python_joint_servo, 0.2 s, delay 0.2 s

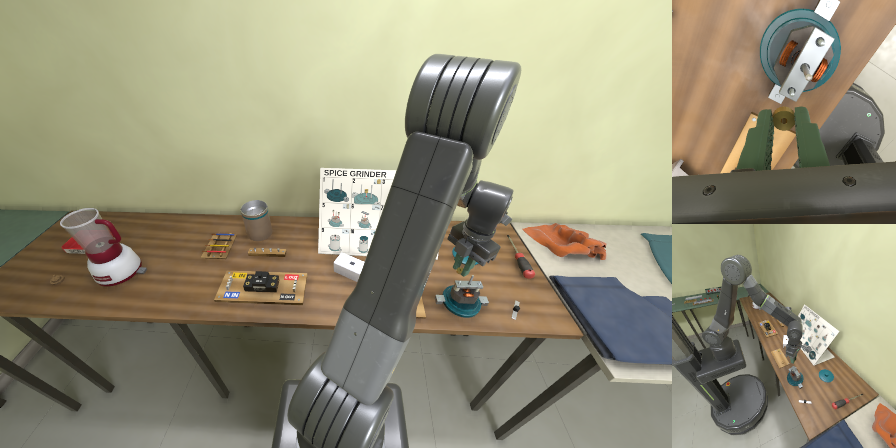R joints 33 40 87 1 53 -156, 440 -321 149, 0 1 -100, -84 -54 -1, 18. Torso joints 487. Base. Camera -84 2 738, 76 3 -64, 4 -100 0
arm.servo_j([0.572, 0.692, 1.526, 0.010, 0.925, -2.722])
arm.gripper.move(0.018)
torso.move(0.487)
base.move(0.000, 0.000, 0.000)

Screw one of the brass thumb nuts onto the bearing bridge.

arm.servo_j([0.676, 0.746, 1.383, 0.005, 1.013, -2.889])
arm.gripper.move(0.013)
